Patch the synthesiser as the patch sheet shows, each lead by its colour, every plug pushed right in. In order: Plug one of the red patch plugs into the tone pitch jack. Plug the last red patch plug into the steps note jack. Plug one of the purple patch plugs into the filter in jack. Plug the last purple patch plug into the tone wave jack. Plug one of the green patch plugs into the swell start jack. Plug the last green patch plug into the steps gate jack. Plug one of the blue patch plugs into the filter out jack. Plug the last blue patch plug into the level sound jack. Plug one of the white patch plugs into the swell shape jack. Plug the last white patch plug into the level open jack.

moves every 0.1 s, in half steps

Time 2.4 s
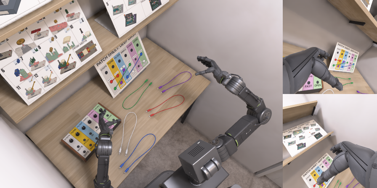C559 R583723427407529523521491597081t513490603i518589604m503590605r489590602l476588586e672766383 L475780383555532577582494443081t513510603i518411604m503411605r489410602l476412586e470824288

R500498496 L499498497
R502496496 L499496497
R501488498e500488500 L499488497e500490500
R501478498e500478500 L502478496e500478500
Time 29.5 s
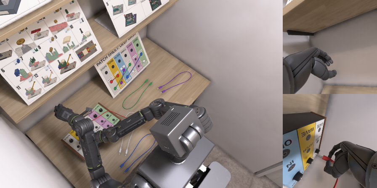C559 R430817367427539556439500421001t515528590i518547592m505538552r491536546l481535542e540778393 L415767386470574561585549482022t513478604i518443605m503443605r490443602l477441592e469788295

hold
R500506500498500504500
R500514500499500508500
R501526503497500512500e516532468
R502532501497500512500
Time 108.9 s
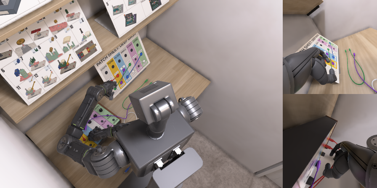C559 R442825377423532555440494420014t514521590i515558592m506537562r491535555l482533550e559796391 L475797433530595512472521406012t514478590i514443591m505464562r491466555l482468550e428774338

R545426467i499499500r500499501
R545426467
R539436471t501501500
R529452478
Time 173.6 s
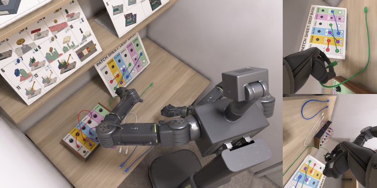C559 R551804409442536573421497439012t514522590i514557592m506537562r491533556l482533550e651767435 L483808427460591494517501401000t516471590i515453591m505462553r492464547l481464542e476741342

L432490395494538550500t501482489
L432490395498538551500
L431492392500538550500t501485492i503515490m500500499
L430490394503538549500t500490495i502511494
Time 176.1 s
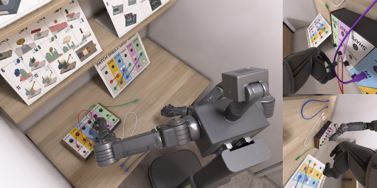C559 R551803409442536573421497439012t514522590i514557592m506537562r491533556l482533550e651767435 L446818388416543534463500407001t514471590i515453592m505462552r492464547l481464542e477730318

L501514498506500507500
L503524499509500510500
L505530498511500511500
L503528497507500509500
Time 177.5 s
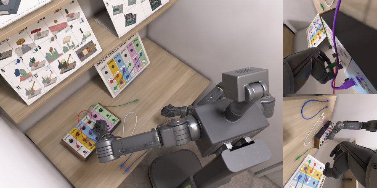C559 R551803409442536573421497439012t514522590i514557592m506537562r491533556l482533550e651767435 L446825389414537536463504407001t514471590i515453592m505462552r492464547l481464542e477739324

L503510499
Lt502489495i502511494m500500501
Lt504487493i503513492
Lt504485492i503515491
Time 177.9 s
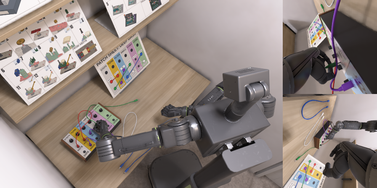C559 R551803409442536573421497439012t514522590i514557592m506537562r491533556l482533550e651767435 L447826389414537537463505407001t512471590i516453592m505462552r492464547l481464542e477740324

Lt504483491i503516489
Lt505481489i504518487
Lt505480488i504519486
hold
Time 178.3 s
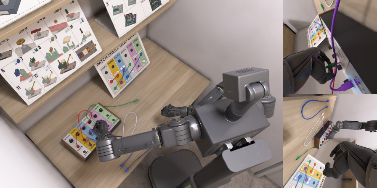C559 R551804409442536573421497439012t514522590i514557592m506537562r491533556l482533550e651767435 L446826389414537536463505407001t512471590i515453592m505462553r492464547l481464542e477740324

hold
L499498497
L499492497
L500492496
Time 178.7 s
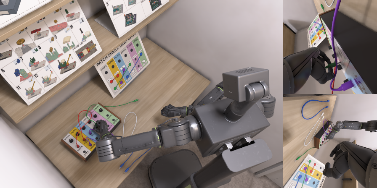C559 R551804409442536573421497439012t514522590i514557592m506537562r491533556l482533550e651767435 L446826389415537536463505407000t512471590i516453592m505462553r492464547l481464542e477740324

L502492494
L505496493t504483490i503516489
L505502493t504488494i502512493m500500499
L504506495t503490495i501510494
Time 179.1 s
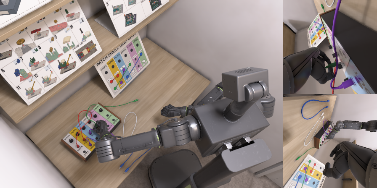C559 R551803409442536573421497439012t514522590i514557592m506537562r491533556l482533550e651767435 L446826388414537536463505407001t513471590i516453592m505462553r492464547l481464542e477739324

L503510499
Lt503489494i500511493
Lt504490495i496508496
Li495507496m500500501
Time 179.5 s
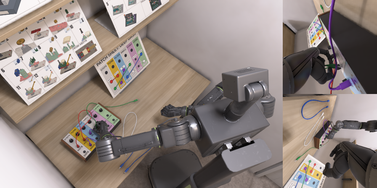C559 R550804409442536573421497439012t514522590i514557592m506537562r491533556l482533550e651767435 L446827388415537536463505407000t510471590i521455591m505462552r492464547l481464542e477740324

Lt505489494i497509495
Lt505486493i497511493
Lt507484491i503515490
Lt507482490i504516489
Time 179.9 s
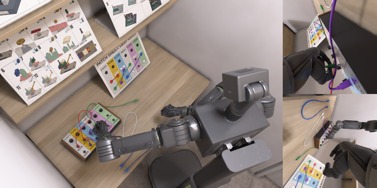C559 R551803409442536573421497439012t514522590i514557592m506537562r491533556l482533550e651767435 L447827388414537536463505407000t510471590i516454592m505462553r492464547l481464542e477740324

Lt507480488i503518487
Lt508479486i505519485
Lt508479487
hold
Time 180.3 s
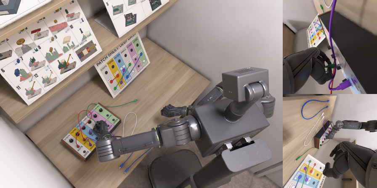C559 R551803409442536573421497439012t514522590i514557592m506537562r491533556l482533550e651767435 L447827388414537536463505407000t509471590i516454592m505462553r492464547l481464542e477740324

hold
L503494499
L503490499
L501486498500500500500t508481489i504517488
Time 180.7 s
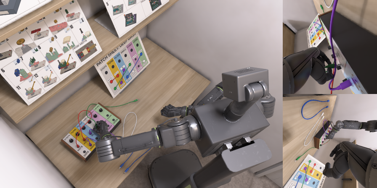C559 R551804409442536573421497439012t514522590i514557592m506537562r491533556l482533550e651767435 L447827388415537536463505407000t509471590i516454592m505462553r492464547l481464542e477740324

L501486498t507486493i503513492m500500499
L503488499t506489495i502510494
L503492499
hold
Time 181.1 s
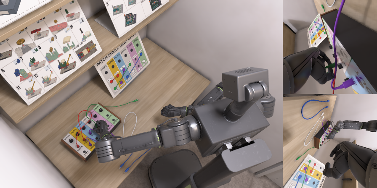C559 R551803409442536573421497439012t514522590i514557592m506537562r491533556l482533550e651767435 L447825388415537536463505407001t512471591i516454592m505462552r492464547l481464542e477738323

hold
L502498501499500493500
L503498503496500485500
L504498506494500478500
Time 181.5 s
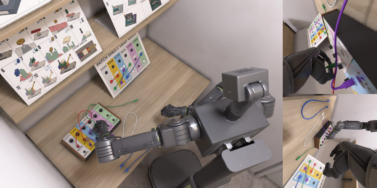C559 R551804409442536573421497439012t514522590i514557592m506537562r491533556l482533550e651767435 L447825388416540536463505407001t512471591i516454592m505462552r492464547l481464542e477737323

L504498506494498478500
L503498503494498482500
hold
hold
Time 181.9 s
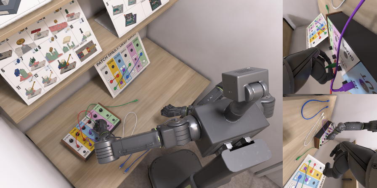C559 R551803409442536573421497439012t514522590i514557592m506537562r491533556l482533550e651767435 L447825389420550534464506407001t512471591i516454592m505462552r492464547l481464542e477735322

hold
hold
L502500501501500503500
L500500500503500503500
L500504500
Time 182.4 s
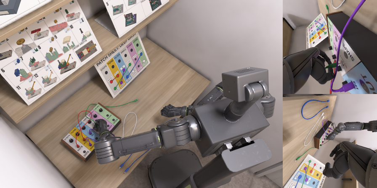C559 R551803409442536573421497439012t514522590i514557592m506537562r491533556l482533550e651767435 L447825389420550534464506407001t512471591i516454592m505462552r492464547l481464542e477736322

L500506500
L502508501
L503508499
hold
